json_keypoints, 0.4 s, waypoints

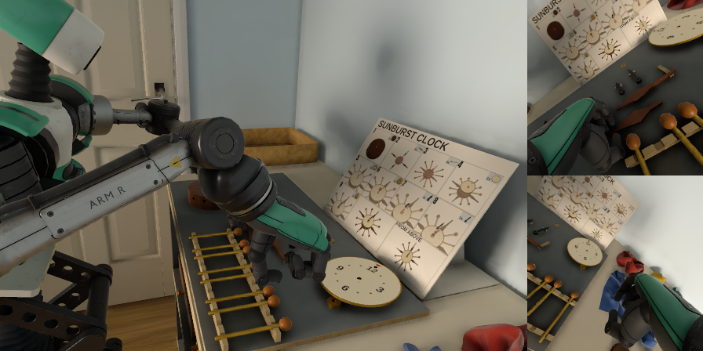R 436 -404 164, -1 0 -100, 100 0 -1, 8, tips 18 31 106, 18 63 108, 6 44 74, -10 40 66, -21 39 59. L 502 9 7, 1 -9 -100, -100 1 -1, 6, tips 18 -32 106, 18 -63 107, 7 -44 75, -10 -40 66, -21 -39 60. Base. Camera 275 -771 457, 30 89 -34, 95 -31 3
{"right": {"points": [436.6, -403.8, 283.8, 422.0, -404.1, 163.9, 449.8, -404.2, 163.7], "thumb": [18.0, 30.9, 106.4], "index": [17.9, 63.3, 108.1], "middle": [6.5, 43.9, 73.8], "ring": [-9.8, 39.8, 65.7], "little": [-21.5, 39.3, 59.3]}, "left": {"points": [500.8, 19.5, 126.6, 488.6, 9.4, 6.9, 515.1, 9.2, 7.2], "thumb": [17.6, -31.9, 105.9], "index": [17.8, -62.8, 107.4], "middle": [6.6, -43.7, 74.7], "ring": [-9.8, -40.2, 65.8], "little": [-21.5, -39.3, 59.7]}, "base": [0.0, 0.0, 0.000]}

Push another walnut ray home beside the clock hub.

{"right": {"points": [437.2, -403.9, 283.3, 422.4, -404.2, 163.4, 450.3, -404.3, 163.3], "index": [17.7, 62.6, 108.0], "middle": [6.4, 44.1, 73.5], "ring": [-9.9, 39.7, 65.8], "little": [-21.3, 39.3, 59.3]}, "left": {"points": [500.6, 19.6, 123.3, 490.9, 9.6, 3.7, 511.6, 9.5, 3.8], "thumb": [17.6, -36.0, 106.8], "index": [18.9, -57.8, 107.5], "middle": [6.0, -43.8, 74.1], "ring": [-9.3, -40.2, 65.9], "little": [-20.8, -39.4, 59.1]}, "base": [0.0, -0.1, 0.000]}
